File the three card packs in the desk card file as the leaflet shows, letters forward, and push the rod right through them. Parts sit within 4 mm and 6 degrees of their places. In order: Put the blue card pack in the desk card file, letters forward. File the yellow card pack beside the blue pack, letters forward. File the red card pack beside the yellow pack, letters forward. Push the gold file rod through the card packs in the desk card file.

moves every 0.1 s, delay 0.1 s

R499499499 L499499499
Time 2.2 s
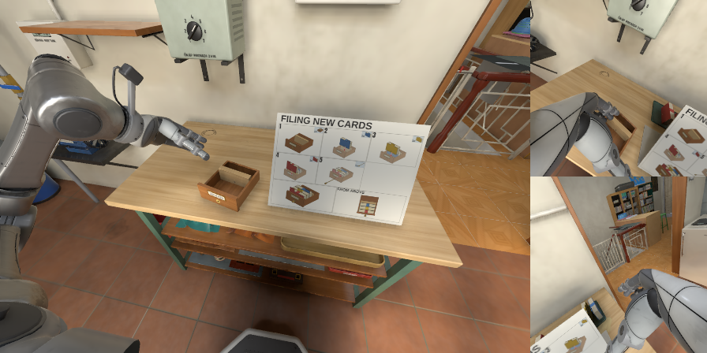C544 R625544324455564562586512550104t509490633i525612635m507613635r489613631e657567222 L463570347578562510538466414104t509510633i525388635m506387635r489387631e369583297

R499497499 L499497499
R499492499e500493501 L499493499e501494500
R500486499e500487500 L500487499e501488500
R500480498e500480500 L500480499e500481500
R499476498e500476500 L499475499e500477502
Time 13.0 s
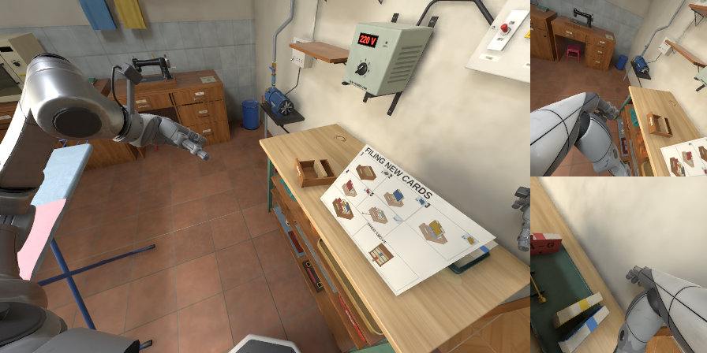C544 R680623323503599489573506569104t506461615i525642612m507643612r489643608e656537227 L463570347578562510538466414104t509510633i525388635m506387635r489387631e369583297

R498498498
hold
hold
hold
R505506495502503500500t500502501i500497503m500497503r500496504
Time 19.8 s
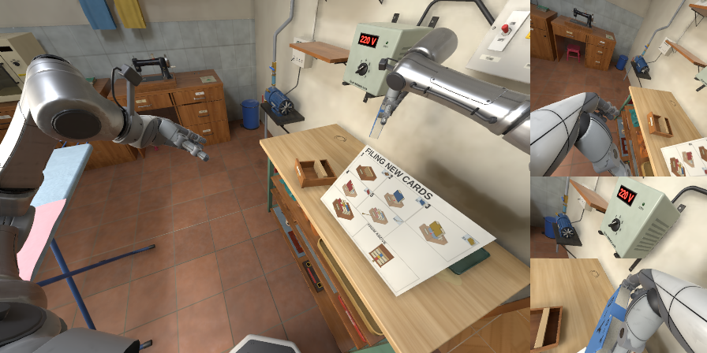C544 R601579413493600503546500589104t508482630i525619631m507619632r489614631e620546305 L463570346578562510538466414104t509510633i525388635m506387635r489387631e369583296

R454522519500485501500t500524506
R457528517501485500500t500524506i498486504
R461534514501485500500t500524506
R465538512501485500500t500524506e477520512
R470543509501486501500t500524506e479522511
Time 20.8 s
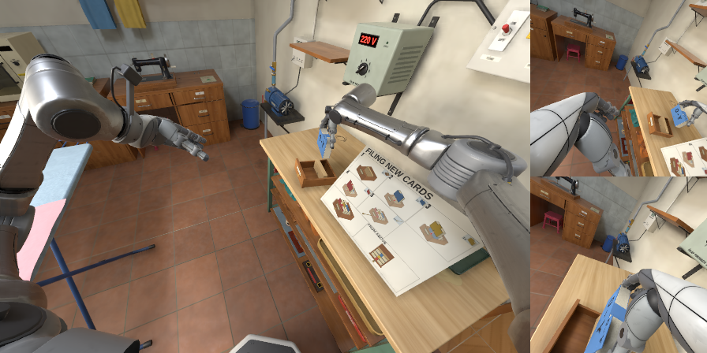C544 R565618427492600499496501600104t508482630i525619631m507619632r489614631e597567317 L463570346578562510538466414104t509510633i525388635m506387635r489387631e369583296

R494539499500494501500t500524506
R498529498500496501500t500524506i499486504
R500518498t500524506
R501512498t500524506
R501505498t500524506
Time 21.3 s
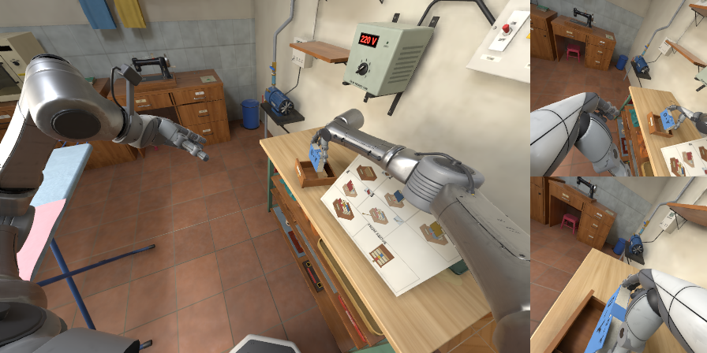C544 R562635427491600498487501599104t508482630i525619631m507619632r489614631e592575317 L463570346578562510538466414104t509510633i525388635m506387635r489387631e369583296

Rt500524506
Rt500524506
Rt500524506
Rt500524506
Rt500524506
Rt500524506
Rt500524506
Rt500524506
Rt500524506
R502498497t500524506
Rt500524506i499487504
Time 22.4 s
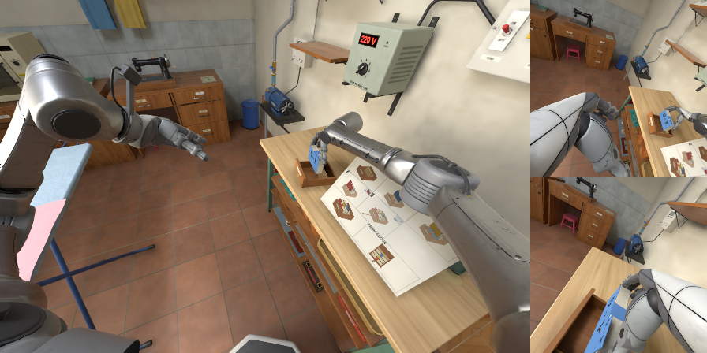C544 R562636427491600498487501599104t508482630i525619631m507619632r489614631e592575317 L463570346578562510538466414104t509510633i525388635m506387635r489387631e369583296

R502498497t500524506
Rt500524506
Rt500524506
Rt500524506
R502499497501500500500t500524506
R505501497503500501500t500524506
R507504497504501501500t500524506
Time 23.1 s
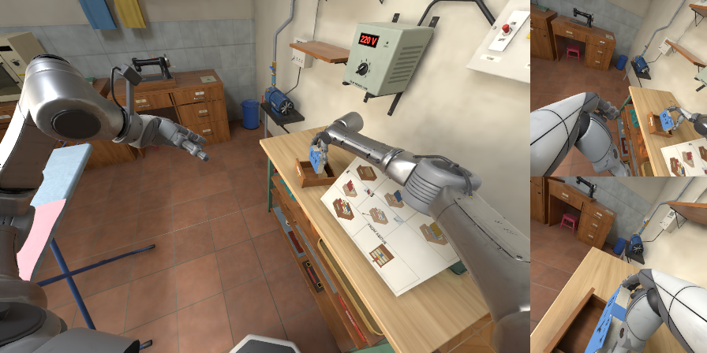C544 R563636427491600499487500599104t508482630i525619631m507619632r489614631e594576316 L463570346578562510538466414104t509510633i525388635m506387635r489387631e369583296

R505507496505500501500t500524506
R502508495504500501500t500524506
R500508496504500500500t500524506e503506496
R500508496503500500500t500524506
R501507497t500524506
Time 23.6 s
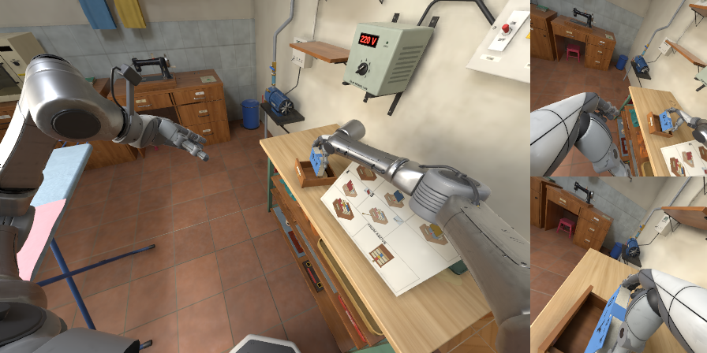C544 R564641426490599507488492599104t508482630i525619631m507619632r489614631e598580313 L463570346578562510538466414104t509510633i525388635m506387635r489387631e369583296

R501505497t500524506
R501503496500500501500t500524506
R501501496499500501500t500524506
R501500498498500500500t500524506
R500501500497500499500t500524506
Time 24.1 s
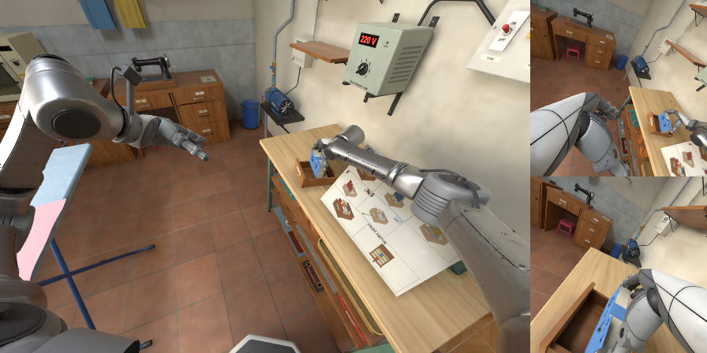C544 R564643426489599506488492599104t508482630i525620631m507619632r489614631e597581313 L463570346578562510538466414104t509510633i525388635m506387635r489387631e369583296

R500503501496500499500t500524506
R500505501495500499500t500524506
R499508501496500499500t500524506
R500510500t500523506
R502511499500500499500t500523506
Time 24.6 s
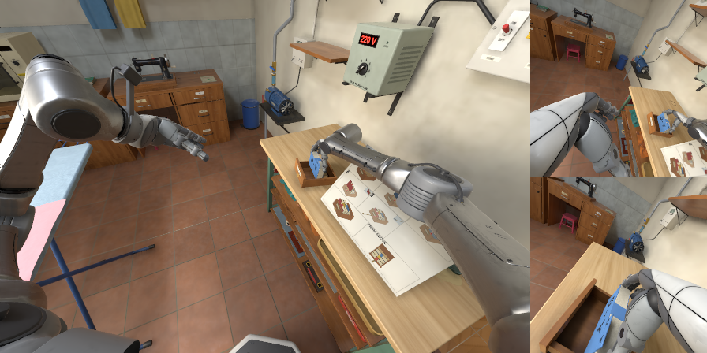C544 R564647427491600499488500599104t508482630i525620631m507619632r489614631e589580316 L463570346578562510538466414104t509510633i525388635m506387635r489387631e369583296

R504511498t500524506
R505509498500500499500t500524506
R503507498t500524506
R502504498t500524506
R502502497t500524506
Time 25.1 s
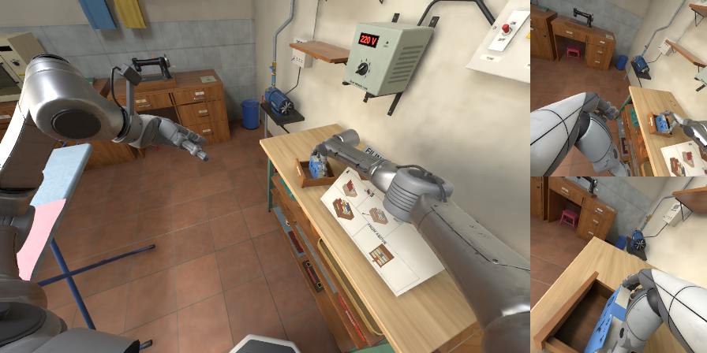C544 R565653428492600499487500599104t508482630i525620631m507619632r489614631e584582317 L463570346578562510538466414104t509510633i525388635m506387635r489387631e369583296

Rt500524506
Rt500524506
Rt500524506
Rt500524506
Rt500524506
Rt500512504i499493502m499495501
Rt500501500i500500501m500500501
Rt500499500i500501500m500501500r500501500
Rt500499500i500500499m500501499r500501499
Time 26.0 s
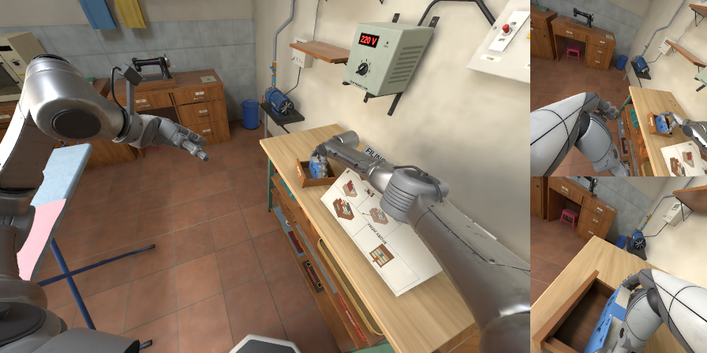C544 R566654428492600499487500599104t508481629i525622630m507620632r489614631e583583317 L463570346578562510538466414104t509510633i525388635m506387635r489387631e369583296

Ri500499499r500502499
Rt500500499i500500499m500501498r500502499
R500494497t500497495i500505496m500505496r500506497
R500486497t499488488i499513489m500508492r500508494
R500476498t499484488i499516486m500513489r500516488
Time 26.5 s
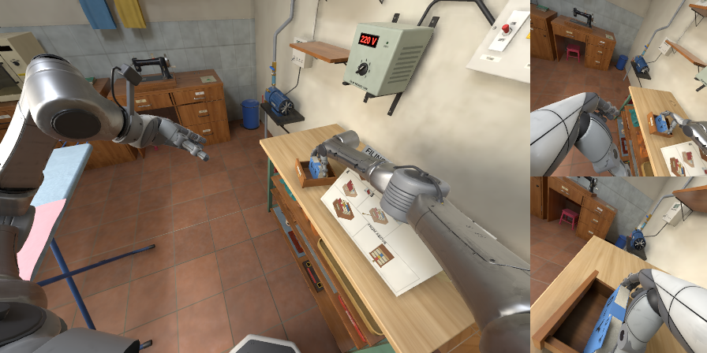C544 R566652428492600499488500599104t507478627i525624627m507624628r489619629e585582317 L463570346578562510538466414104t509510633i525388635m506387635r489387631e369583296

R500468498t498482489i500512490m500512490r500517487
R501463498500497499500t497478489m500510493
R504461498501494497500r500508493
R505460499501490495500e506474504
R507458500502486493500t500493493
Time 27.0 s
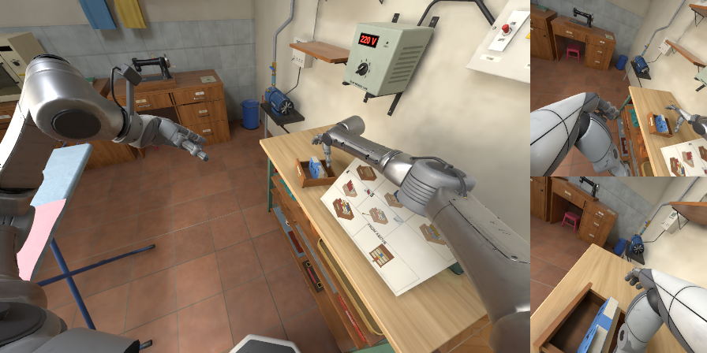C544 R567636428495600500482499598104t506466620i525638616m507639617r489638613e593572317 L463570346578562510538466414104t509510633i525388635m506387635r489387631e369583296

R509457500502484492500t500499498
R510458498503483491500
R511458496503483491500
R513459494504483492500
R514460492504483492500
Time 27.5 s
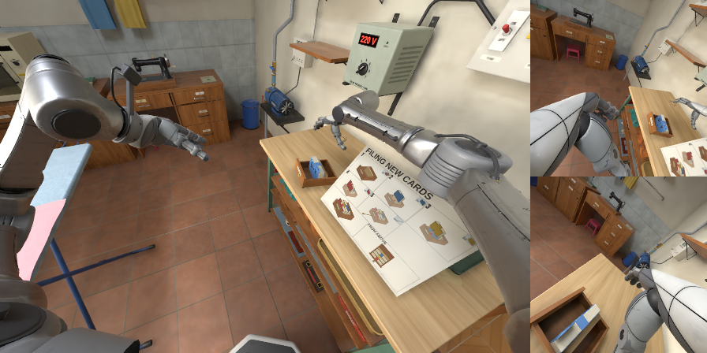C544 R572614429510599506454500589104t506463616i525638615m507639616r489639612e599560317 L463570346578562510538466414104t509510633i525388635m506387635r489387631e369583296

R516462490505483492500
R517463488505483493500
R519465485505483494500
R521466482506484494500e524484487 Le500501501
R523468479507484494500e528486483
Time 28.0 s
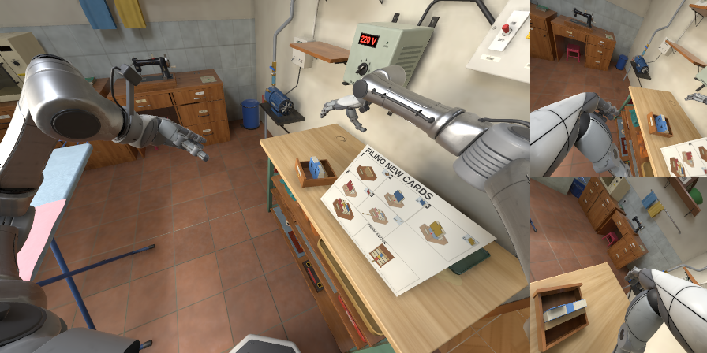C544 R580595424520596521429499570104t506463616i525638615m507639616r489639612e612552311 L463570346578562510538466414104t509510633i525388635m506387635r489387631e369583296

R526469475507483495500e530488479
R528471472507483495500
R531474468507483495500
R534477465507483496500
R536481461507484497500
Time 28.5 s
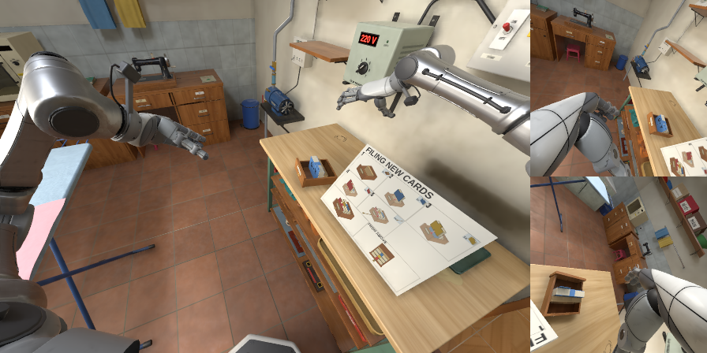C544 R594579412520589540411500545104t506463616i525638615m507639616r489639612e630546296 L463569346578562510538466414104t509510633i525388635m506387635r489387631e369582296

R539485458507485498500
R540490457507485498500
R541494456506486498500e527499460
R541498457505487499500
R540502457505489500500
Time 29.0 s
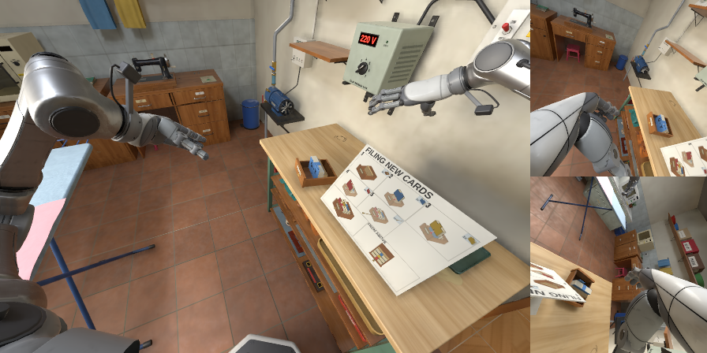C544 R613573391511582557402500519104t506463616i525638615m507639616r489639612e646546273 L463570346578562510538466414104t509510633i525388635m506387635r489387631e368583296

R539507458505490500500
R541509458505490500500
R541511458504490500500
R541514458504491500500e510500468
R541516459504492500500e508499470
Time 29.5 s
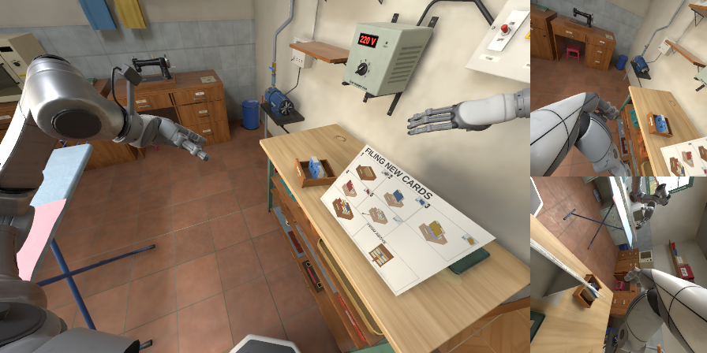C544 R633577371500575566400500500104t506463616i525638615m507639616r489639612e654547252 L463570346578562510538466414104t509510633i525388635m506387635r489387631e368583297

R542518460503492501500e505502473
R542521462503492501500e504504481
R542523463503493501500
R541525465503493500500
R540525466503493500500
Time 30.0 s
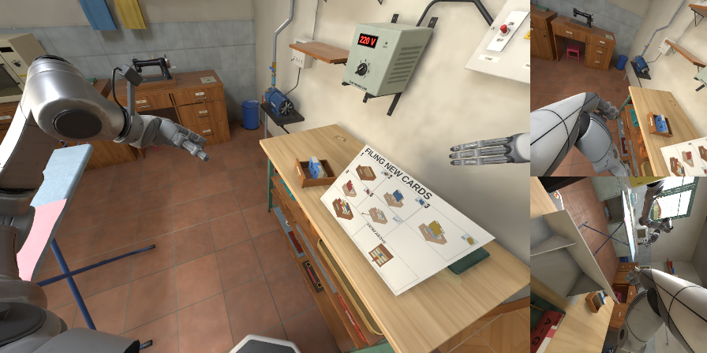C544 R654587352490569571401500486104t506463616i525638615m507639616r489639612e657549240 L463570347578562510538466414104t509510633i525388635m506387635r489387631e368583297

R539527468502493501500
R539528469502494501500
R536527472502495501500
R529522477502496500500
R519515485501497500500
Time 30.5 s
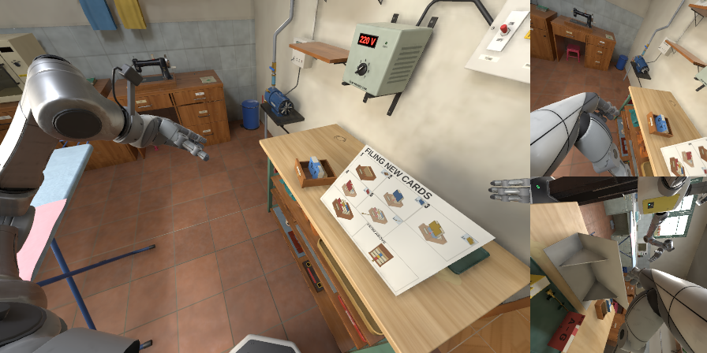C544 R674600337480564574403500474104t506463616i525638615m507639616r489639612e656557241 L463570347578562510538466414104t509510633i525388635m506387635r489387631e368583297

R508508492
hold
hold
hold
R499499499
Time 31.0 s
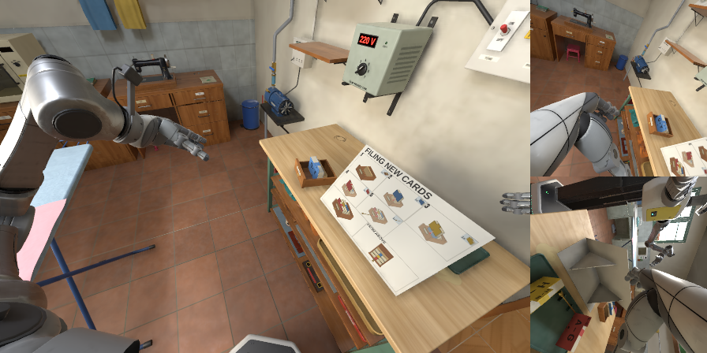C544 R677603334478564574404500472104t506463616i525638615m507639616r489639612e656558242 L463570347578562510538466414104t509510633i525388635m506387635r489387631e368583297

hold
R498499500
R498499500
R498499500
hold
hold
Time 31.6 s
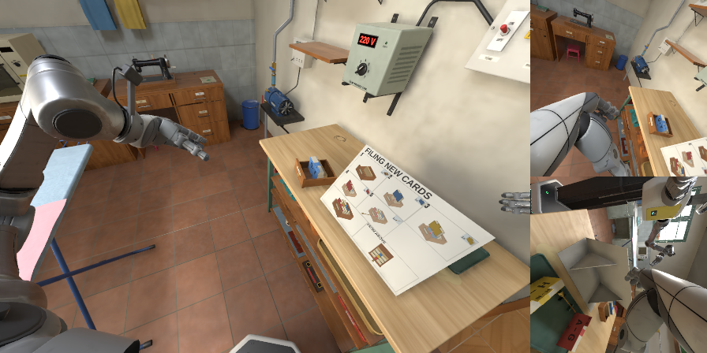C544 R677603335479564574404500472104t506463616i525638615m507639616r489639612e656558243 L463570347578562510538466414104t509510633i525388635m506387635r489387631e368583297

hold
R498501499e500507502 L499503499e502506502
R498507499e500512502 L499508499e502511502
R499514499e500518502 L499515499e502517502
R499520499e499522503 L499520499e501522500
R499526499e499525503 L498526499e500526497
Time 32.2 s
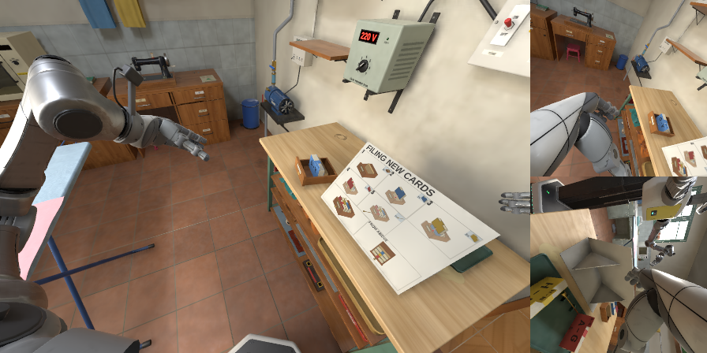C544 R677603335479564574404500472104t506463616i525638615m507639616r489639612e656559243 L463570347578562510538466414104t509510633i525388635m506387635r489387631e369584297

R499524499e499524503 L498524499e500524498
R498520499e500523502 L499522499e500522500
R498518499e500522502 L499520499e501521501
R499520499e500522502 L499521499e501521500
R499519499e500521503 L499519499e501520501
